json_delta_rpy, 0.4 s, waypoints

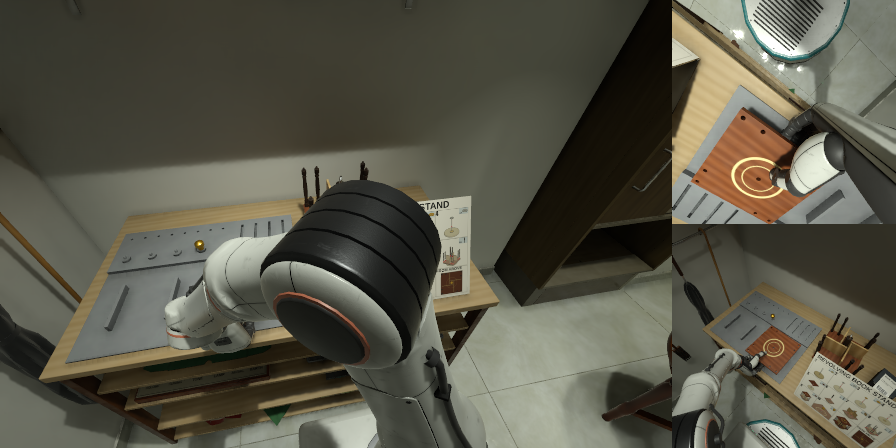R 489 310 882, 90 0 -44, -44 -1 -90, 38, tips 21 39 177, 34 98 178, 9 98 178, -14 57 94, -31 56 84. Base. Camera 23 142 1567, 72 -14 -67, -19 -98 0

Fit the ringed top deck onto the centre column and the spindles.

{"arm": {"position": {"x": -2.5, "y": 0.6, "z": 9.1}, "rotation": {"roll": 0.0, "pitch": -9.4, "yaw": -0.1}, "grip": 0.24, "thumb": {"thumb_x": 0.0, "thumb_y": 6.8, "thumb_z": 0.0}, "index": {"index_x": -0.2, "index_y": 1.6, "index_z": -0.3}, "middle": {"middle_x": 0.0, "middle_y": -1.2, "middle_z": -0.2}, "ring": {"ring_x": 0.0, "ring_y": 0.1, "ring_z": -0.3}, "little": {"little_x": 0.6, "little_y": 0.0, "little_z": -0.9}}}
